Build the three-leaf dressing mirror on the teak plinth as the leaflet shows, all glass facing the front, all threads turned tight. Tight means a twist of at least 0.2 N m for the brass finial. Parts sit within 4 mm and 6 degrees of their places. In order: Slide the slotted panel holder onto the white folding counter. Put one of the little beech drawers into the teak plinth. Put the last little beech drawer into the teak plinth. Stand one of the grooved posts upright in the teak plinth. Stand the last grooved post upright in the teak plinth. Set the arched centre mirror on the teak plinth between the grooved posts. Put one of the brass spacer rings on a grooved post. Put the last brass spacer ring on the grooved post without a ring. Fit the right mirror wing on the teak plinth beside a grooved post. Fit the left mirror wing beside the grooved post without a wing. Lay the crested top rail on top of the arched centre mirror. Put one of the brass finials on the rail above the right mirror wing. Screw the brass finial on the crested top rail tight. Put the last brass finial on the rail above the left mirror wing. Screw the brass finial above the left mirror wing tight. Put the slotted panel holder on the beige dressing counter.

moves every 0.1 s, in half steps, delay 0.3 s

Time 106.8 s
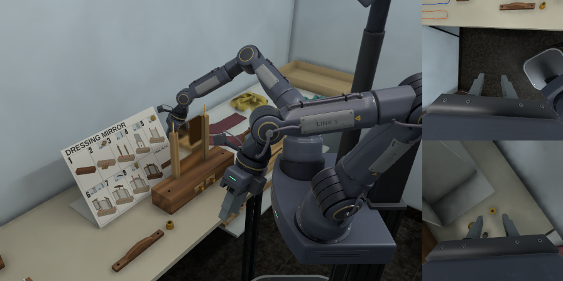C533 R449735607463592486465500593044e537638613 L508656413468594486557530576038e604588421

hold
hold
R500496498
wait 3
R491522495
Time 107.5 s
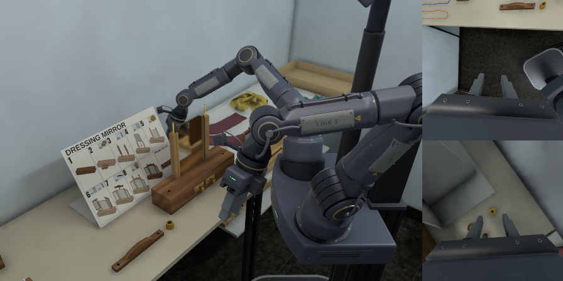C533 R449735607463592486465500594044e537639612 L508656413468594486557530576038e604588421

R483544490
R479550488
R483540492500500500500
R493522495
R500506498
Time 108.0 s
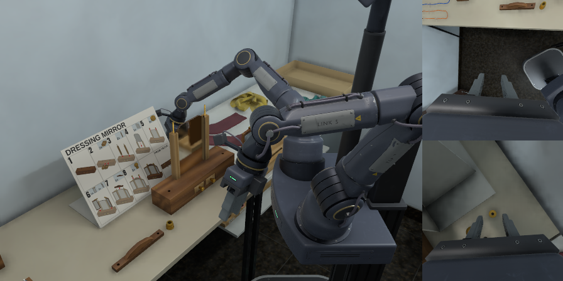C533 R447740606463592486465500594044e534643612 L508656413468594486557530576038e604588421

hold
hold
R502498500500500500460
R502498500500500500460
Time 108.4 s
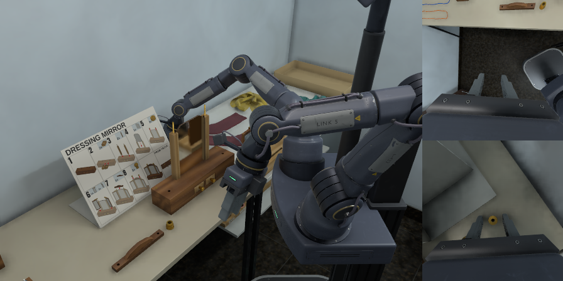C533 R445746605464592486465500593044e531647611 L508656413468594486557530576038e604588421

R502498500500500500460
hold
R502496498500500500464
hold
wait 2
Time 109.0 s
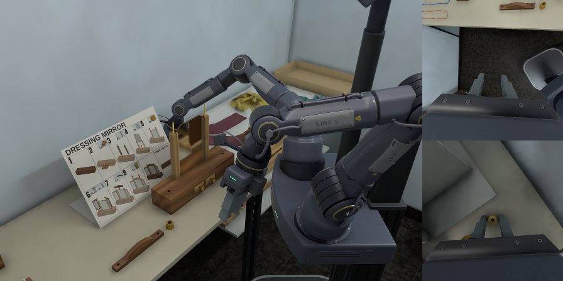C533 R445746605464592486465500593021e531647611 L508656413468594486557530576038e604588421

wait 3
R500472500
R504440502
R521408510e539442506
R540392524
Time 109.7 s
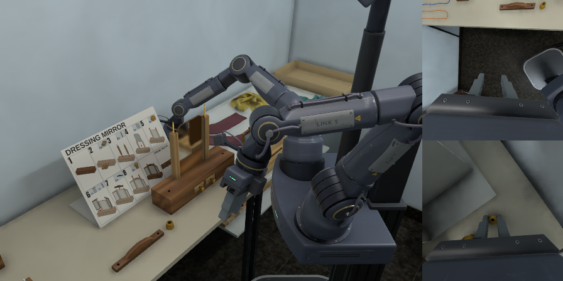C533 R445746605464592486465500593019e531647611 L508656413468594486557530576038e604588421

R557388535
R570394540
R574396541
R574394543
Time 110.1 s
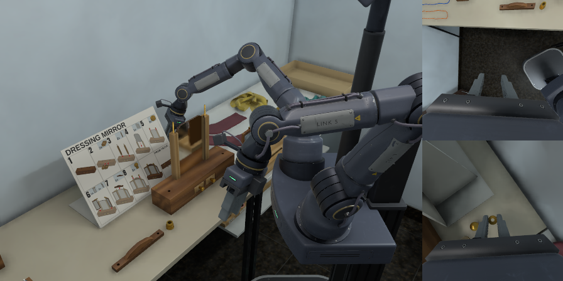C533 R450725609463592486465500594019e538635612 L508656413468594486557530576038e604587421

R572392540
R569392532
R561386508e565440464
R548386481502496502500
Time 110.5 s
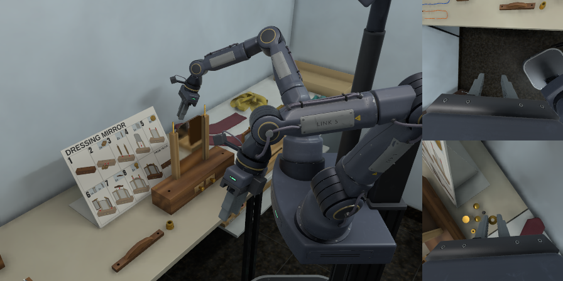C533 R466703618463592486465500594019e556619612 L508656413468594486557530576038e603587421

R528404457518480502500
R509426443536464501500
R494446438546454502500
R488456437550448501500
